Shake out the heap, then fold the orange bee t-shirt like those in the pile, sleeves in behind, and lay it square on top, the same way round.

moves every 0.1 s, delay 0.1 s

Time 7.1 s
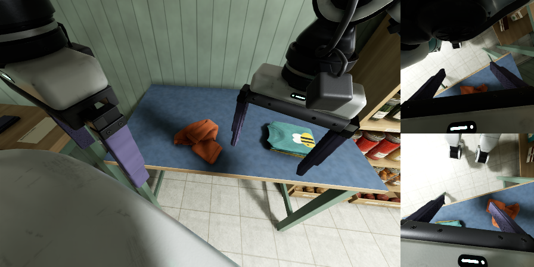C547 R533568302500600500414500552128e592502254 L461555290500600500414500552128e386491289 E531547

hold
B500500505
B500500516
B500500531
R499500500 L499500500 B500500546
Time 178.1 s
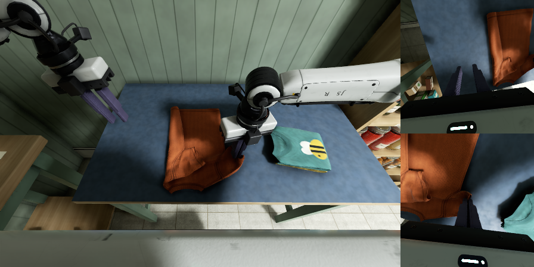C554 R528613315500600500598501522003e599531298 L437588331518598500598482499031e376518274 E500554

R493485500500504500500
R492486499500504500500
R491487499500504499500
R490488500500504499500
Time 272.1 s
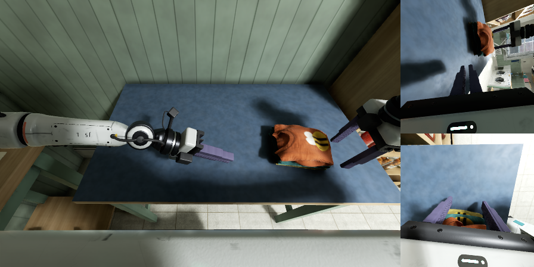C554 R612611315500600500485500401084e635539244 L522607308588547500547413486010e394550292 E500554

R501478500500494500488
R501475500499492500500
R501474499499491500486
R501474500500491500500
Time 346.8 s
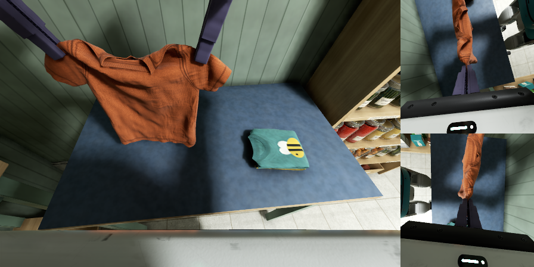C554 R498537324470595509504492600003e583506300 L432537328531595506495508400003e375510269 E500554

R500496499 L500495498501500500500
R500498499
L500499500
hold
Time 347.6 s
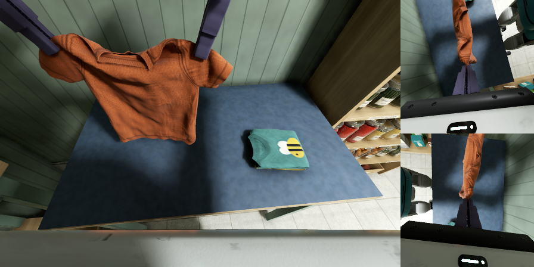C554 R499534323470595509504492600003e583505300 L432534327531595507495509401003e375509269 E500554

hold
hold
hold
hold
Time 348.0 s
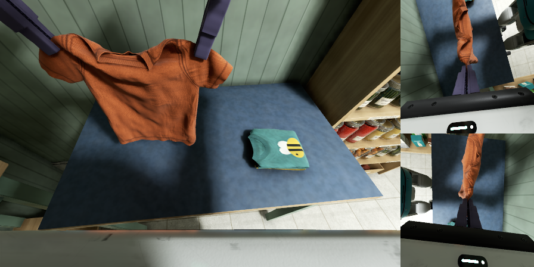C554 R499534323470595509504492600003e583505300 L432535327531595507495509401003e375509269 E500554

hold
hold
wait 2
R500499500
R500498500 L499498500499500500500
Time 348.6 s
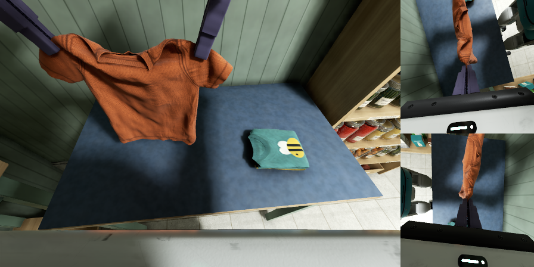C554 R499534323470595509504492600003e583505300 L432535327531595507495509401003e375509269 E500554

R501496500499500501500 L498496500
R502495500 L498495500498501500500
R503494500498501501500 L498494500498501500500
R502494500 L498494500498500500500
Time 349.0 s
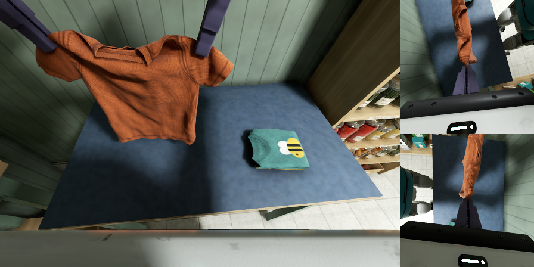C554 R499533323469595508505493600003e583505300 L432533327531595505495507400003e376509270 E500554

R501495500499500500500 L498495500
hold
hold
hold
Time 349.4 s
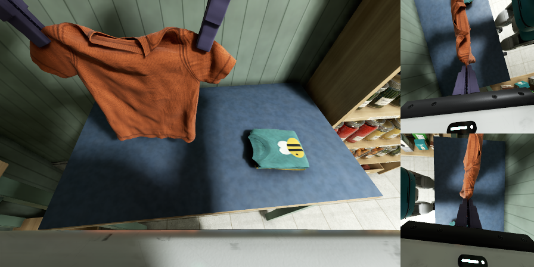C554 R500531323469595507505495600003e583504300 L431531327531595504495505400003e377508271 E500554

hold
R500498503 L500498503
R499490519 L499490520
R498486530 L498486530
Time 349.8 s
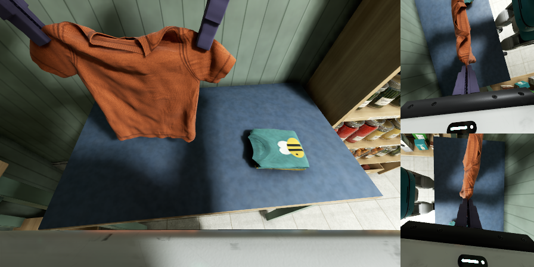C554 R499530325469595507505495600003e583504300 L431530328531595504495505400003e377508271 E500554

R500504502 L500505501e499499499
R503526462 L503526462e474515472
R505531446e531513494 L504530446
R502507484e509501497 L501507484
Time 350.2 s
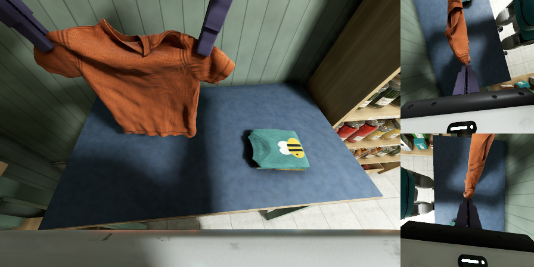C554 R500535320469595508505494600003e584505300 L431535324531595504495506400003e376508270 E500554

R498481533 L497480533
R495470555 L496469554
R498490520 L499490519
R502516470 L503517469
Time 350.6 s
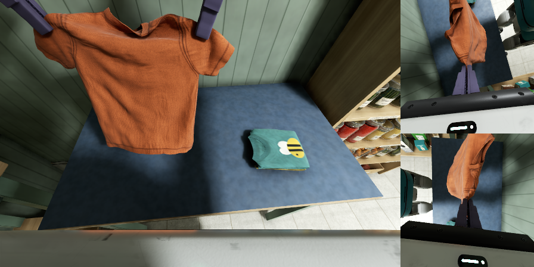C554 R499528330469595505505496600003e579503299 L430528334532595502495504400003e380505274 E500554

R505530445 L504531444
R503514471 L502514471
R499488515 L498487515e510489511
R498481528 L498481528e517483519
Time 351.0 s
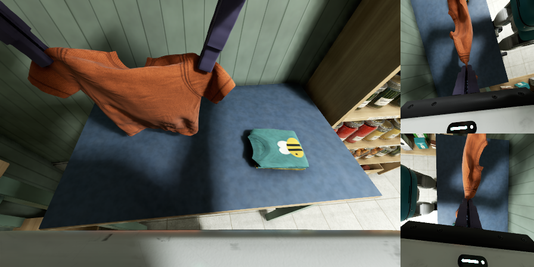C554 R500535318469595508505494600003e587507299 L431535322531595504495506400003e372512266 E500554

R499491514 L500491514
hold
hold
hold
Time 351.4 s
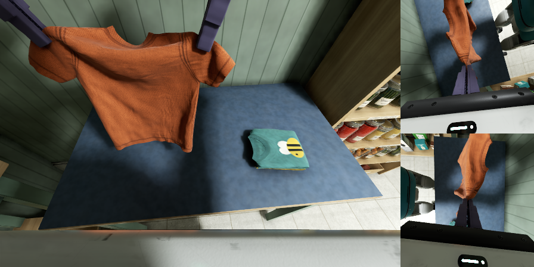C554 R500531323469595507505495600003e583504300 L431531327531595504495506400003e377507271 E500554

hold
hold
hold
hold
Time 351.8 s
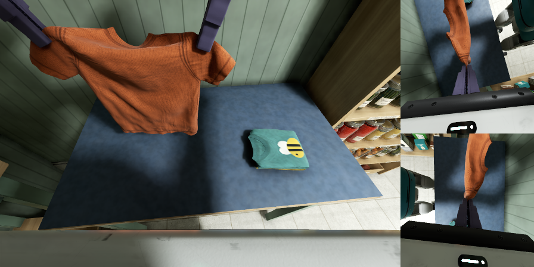C554 R500531323469595507505495600003e583504300 L431531327531595504495505400003e377507271 E500554

hold
hold
hold
hold
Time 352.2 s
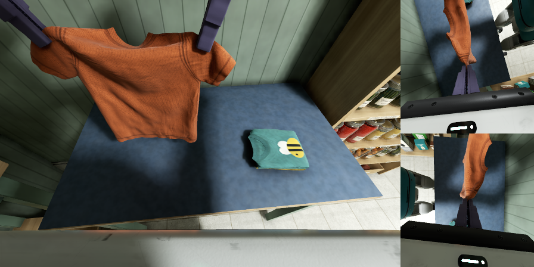C554 R500531323469595507505495600003e583504300 L431531327531595504495505400003e377507271 E500554

hold
hold
hold
hold
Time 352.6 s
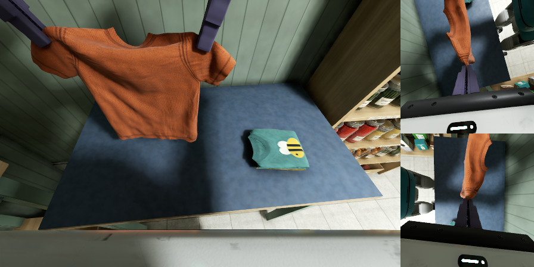C554 R500531323469595507505495600003e583504300 L431531327531595504495505400003e377507271 E500554

R500501498 L499500498499500500500
R500501495499500500500 L499501495
R499501491 L500501491499501500500
R499501487499500500500 L500501487498501500500
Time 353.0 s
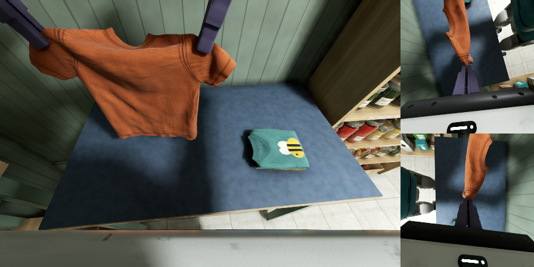C554 R500532322469595506505496600003e583504299 L431532325531595503495504400003e376508270 E500554

R499502482498500500500 L499502483
R499503479497500501500 L499503480498501499500
R499503476497500501500 L498503478497501499500
R499503474497500501500 L499503476496501500500
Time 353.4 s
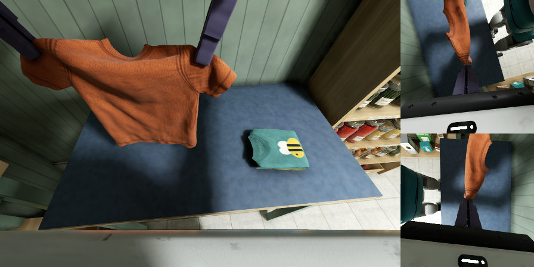C554 R499533314468595504506498600003e585505299 L430533318532595500494502400003e374509267 E500554

R499504473497500500500 L499504474496501500500
R499505472496501501500 L499504473496501499500
R498505471496501501500 L498505473496501499500
R499505471496500501500e505498497 L498505472496501500500
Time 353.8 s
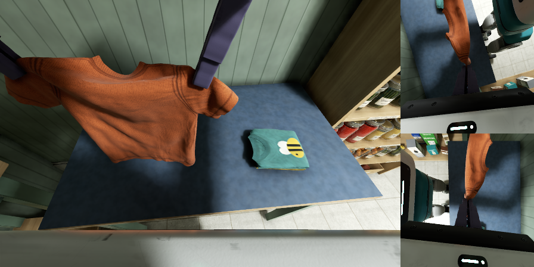C554 R499535302467594500507503600003e587505298 L430534306532594494493497400003e370512262 E500554

R498505471496500501500 L498505472496501500500
R499506472496500501500 L499506474496501499500
R499506474496500501500 L499506476496501499500
R498506476496501500500 L499506477496500500500
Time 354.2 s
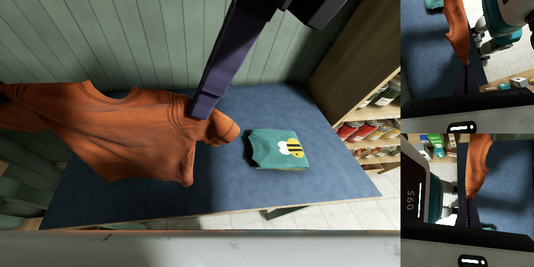C554 R498537289466594495508508599003e589505297 L429537294533594489492491401003e367516256 E500554

R498506479497500500500 L499506480497500500500
R499506482497500501500 L499507483497501500500
R499507486 L499507487497501500500
R500507490498500500500 L499507490
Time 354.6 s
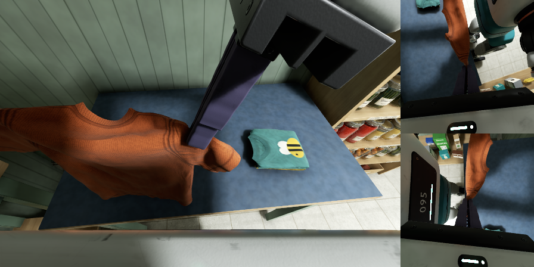C554 R497540280465593491509513599003e590505297 L429540286533593485491487401003e365519251 E500554

R499508493498500500500 L499507493498500500500
R499509495498500500500 L499508495498500500500
R500510496498500500500 L500510496498500500500
R500511496 L500512497
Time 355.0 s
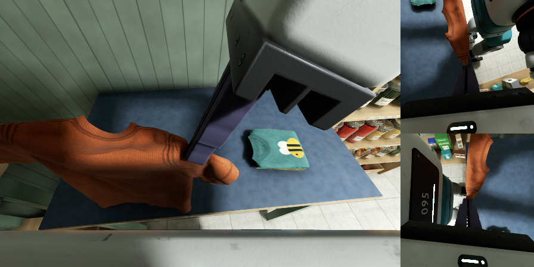C554 R497544277465593489509515598003e590507298 L429544283533593483492484402003e364521248 E500554

R500512497499500501500 L500513497499500500500
R500513498 L499513497
R500514498498500500500 L500513498499500500500
R500513499 L500513499
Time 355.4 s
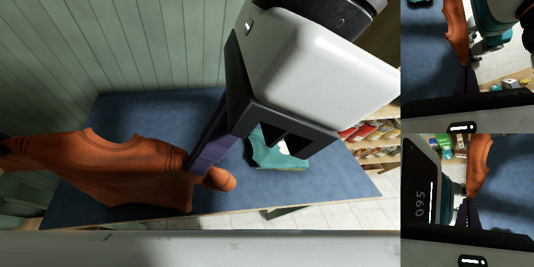C554 R497549276464593487509517598003e591510298 L428549282533593481492483402003e363523246 E500554

R500512502 L500513502499500500500
R500512504499500500500 L500512504499500500500
R501513508 L500512508
R501512511 L500512511499500501500
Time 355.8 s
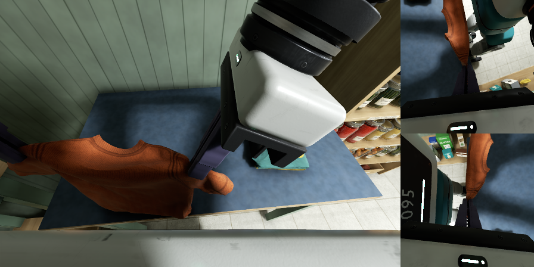C554 R497555277465592486509518598003e592513299 L429555283533592480492482402003e362525245 E500554

R501512514499500500500 L501512514e503494508
R502513516 L502512517499500500500e502496509
R502512518 L502512518e503498511
R501512520500500500500 L502513519
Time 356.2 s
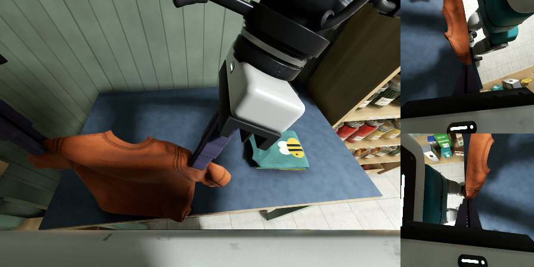C554 R498561283465592485509519598003e593518300 L429560289533592478492480402003e363524248 E500554

R502513520499500500500 L501513520500500500500
R502513520 L501513520
R502513519 L502513519
R501513518500500500500 L502513518499500500500
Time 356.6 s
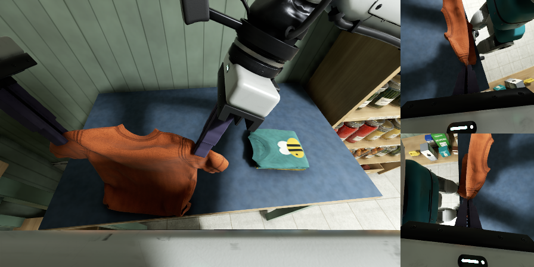C554 R498566292465592484508521597003e595523300 L430566298533592478492479403003e365524254 E500554

R501514518 L502514518
R502515518499500500500 L502515518
R502515518 L501515518
R502515518e503505499 L501515518500500500500
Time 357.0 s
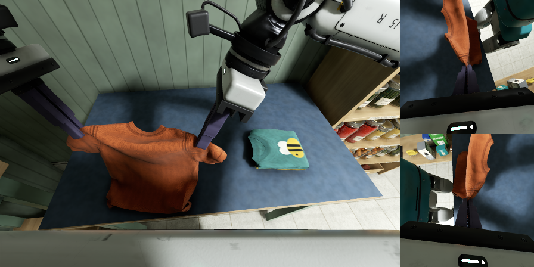C554 R499573300465592482508522597003e595528300 L430573306533592477491478403003e367524260 E500554

R502516519500500501500e501506500 L502516519499500500500e506499513
R502516520 L502517519
R502517519499500500500 L502517520
R501517519 L502517520500500500500
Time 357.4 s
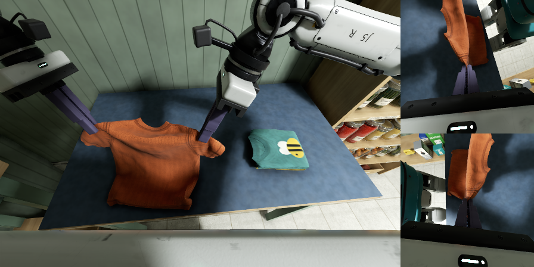C554 R500580309464592482508522597003e595532300 L431580314533591475491477403003e370524266 E500554

R501517520 L502516520
R502517520500501501500 L502517520499500500500
R502516519 L502517519
R502516519 L502516519
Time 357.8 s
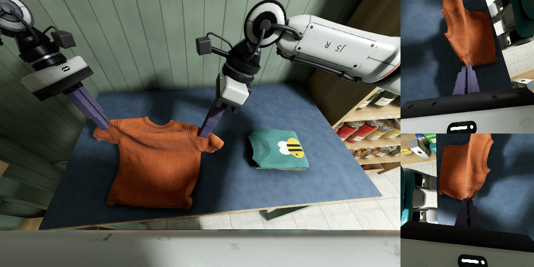C554 R501587317463591481508523597003e594536301 L432588323533591474491476403003e374526273 E500554

R501516519499500500500 L501516519
R502516519 L501516518
R502515518 L502515518
R501514517 L502514517500500499500
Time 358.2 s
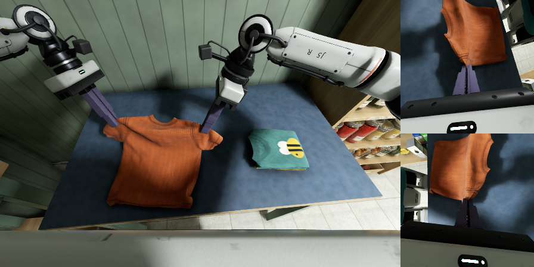C554 R501595326463591480508525597003e591539302 L433595331533591474491476403003e379528280 E500554

R501514516500500501500 L501513516
R501513515 L501513516
R502512514 L502512515
R502512514 L502512514500499500500
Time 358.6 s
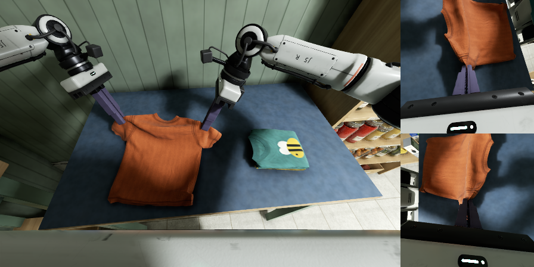C554 R502601333462590480508525597003e589542302 L433601339534590474491475403003e384531286 E500554

R501512515 L501512515
R501512516 L501513515
R501513515501501501500 L501513515
R501513514 L501512515
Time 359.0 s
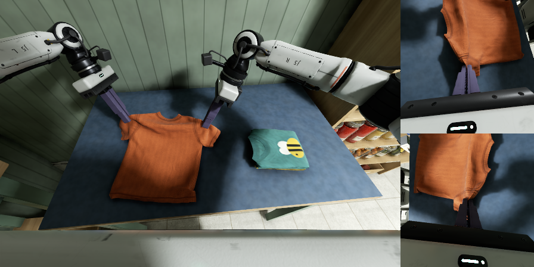C554 R503606340462590480508525597003e585545303 L434606345534590474492475403003e389534291 E500554

R501512514 L502511514500500500500
R501511514 L501511514
R501510513 L501511513500500499500
R501509511 L501510511
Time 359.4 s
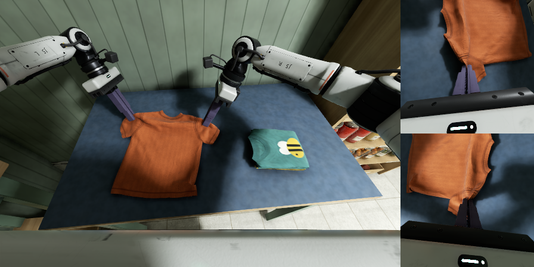C554 R503611346461590481509524597003e581547304 L434611352535590474492475404003e396537296 E500554

R501508509500500501500 L501508509
R501506508 L500506507
R501504506 L500504506
R500502503 L500503504
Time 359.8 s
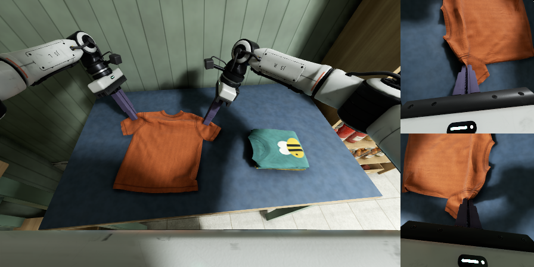C554 R503614350461590481508524597003e578549305 L435614355535590474492475403003e402540299 E500554

R500501501
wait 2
R500500500
L500500500500500500510
L500500500500500500505
L500500500500500500515
hold
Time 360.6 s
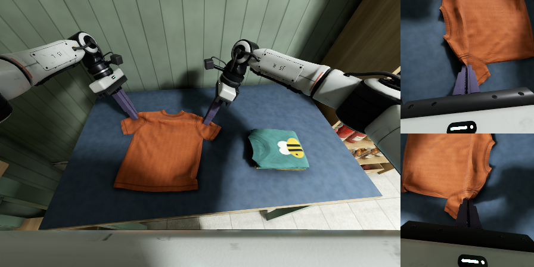C554 R503615350461590481508524597003e577549305 L435615356535590474492476403003e404541300 E500554

hold
hold
hold
hold
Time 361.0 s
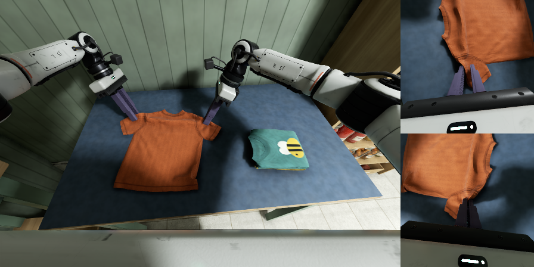C554 R503615350461590481508524597003e577549305 L435615356535590474492476403018e404541300 E500554

L500500500500500500507
hold
hold
L500500501501500500500
L500499502
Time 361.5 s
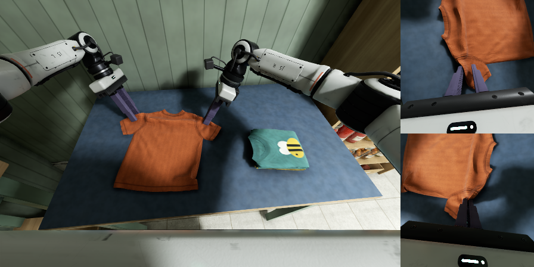C554 R503615350461590481508524597003e577549305 L435615356535590474492476403025e404541300 E500554

L500499503502499500500
L501499504503499500500
L500499504504500500500
L501500506504500501500
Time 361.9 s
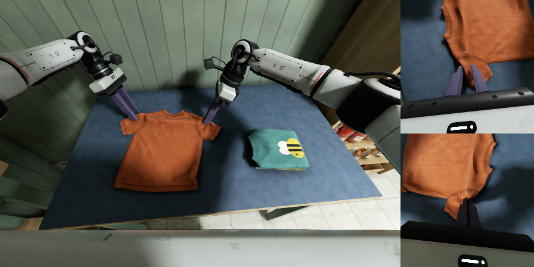C554 R503615350461590481508524597003e577549305 L435615357535591477493478403025e402540299 E500554

L501500508504499501500
L501500509504499500500
L500499509505499500500
L500499508504499500500
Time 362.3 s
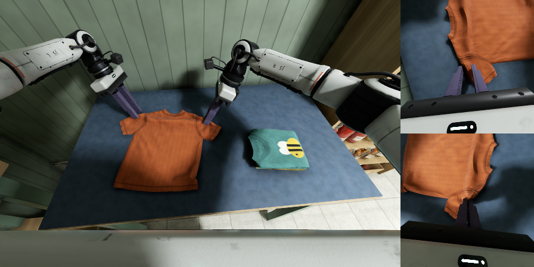C554 R503615350461590481508524597003e577549305 L435615360535592483493485401025e401539299 E500554

L501499507503499500500e499495499
L501498506503500500500
L500493504503500501500
L500488502
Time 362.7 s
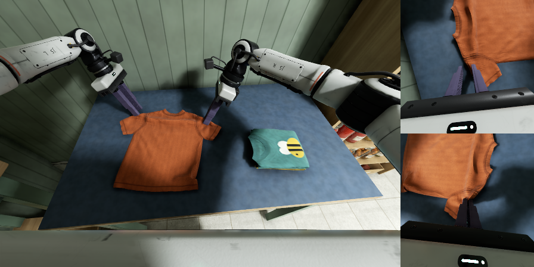C554 R503615350461590481508524597003e577549305 L435614363535593489494490401025e400538298 E500554

L500484502502500500500
L500481502
L500482501501499500500
L501485499
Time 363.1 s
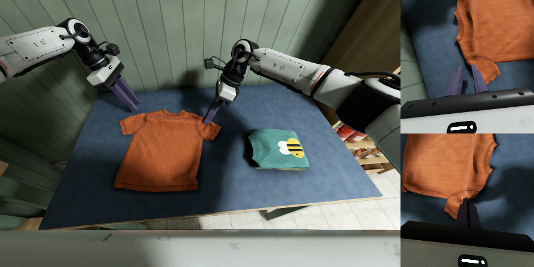C554 R503615350461590481508524597003e577549305 L435607365534594492495493400025e398534297 E500554

L503488496500499500500
L506490491500498501495
L510490484500496501500
L513491478499494501490
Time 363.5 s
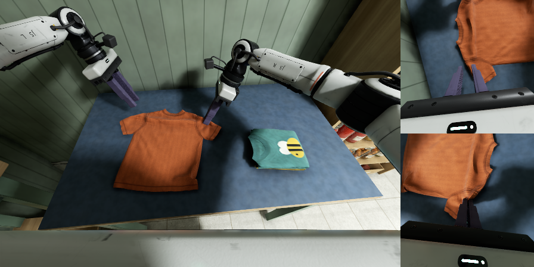C554 R503615350461590481508524597003e577549305 L437601363534594493497494400025e395531295 E500554

L516491473498493501500
L519492470497492502495
L521492466497492502500
L522493465497491501497
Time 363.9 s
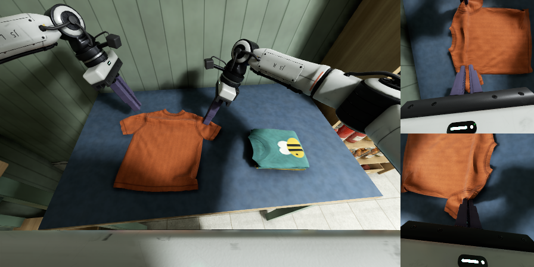C554 R503615350461590481508524597003e577549305 L444598351532595495508492401010e387527289 E500554

L522494464497491501500e490490489
L523495464497491502495
L523495465497492502500
L522497467497492501500
